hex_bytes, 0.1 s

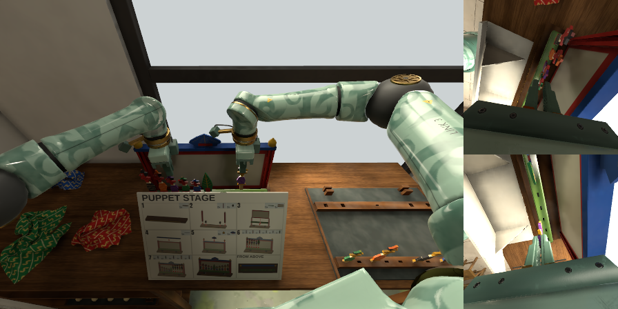R 35 434 390, 1 100 0, -1 0 100, 4. L -201 438 384, 0 100 1, -17 -1 98, 11. Base. Camera 684, 0 69 72, 100 0 0

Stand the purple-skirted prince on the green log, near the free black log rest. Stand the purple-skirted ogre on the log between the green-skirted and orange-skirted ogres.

8047FC858800800800FFC7D87CD7D17F97FF727E67800800800
